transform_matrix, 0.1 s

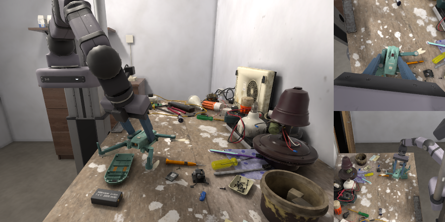R 366 389 846, -48 18 -86, 38 93 -1, 61. Camera 885 477 1095, -95 -1 -30, -1 100 0
matrix: -0.795 0.376 -0.477 0.366 0.329 0.927 0.182 0.389 0.510 -0.013 -0.860 0.846; gripper: 0.061

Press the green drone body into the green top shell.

matrix: -0.833 0.226 -0.505 0.374 0.198 0.974 0.110 0.371 0.517 -0.009 -0.856 0.846; gripper: 0.052
